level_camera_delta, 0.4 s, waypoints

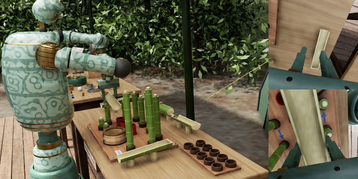R -172 470 1757, 0 100 1, -95 0 -33, 53. L -236 375 2144, 1 100 0, -37 0 93, 32. Base. Camera 660, -2 23 97, 100 8 0

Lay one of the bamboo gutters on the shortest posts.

R455525485500500501490 L500500499 B500500500
